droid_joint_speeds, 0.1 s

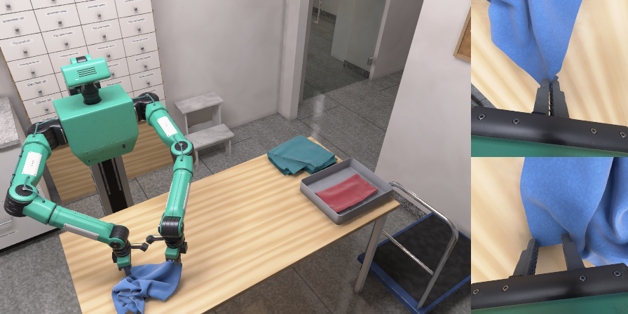R joints 91 22 -119 81 -84 61 -14, 651 -124 25, 1 0 -100, 94 -33 1, 36. L joints 85 3 -98 38 -87 82 -94, 781 51 106, -1 1 -100, -77 64 1, 3. Torso joints 650. Base. Camera 1702 -224 1369, -67 40 -62, 52 85 -1

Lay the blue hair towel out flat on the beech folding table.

[-0.01, -0.03, 0.02, -0.06, 0.03, 0.01, -0.03, 0.67, 0.00, 0.00, 0.00, 0.00, 0.00, 0.00, 0.00, 0.97, 0.000, 0.000, 0.000, 0.00]
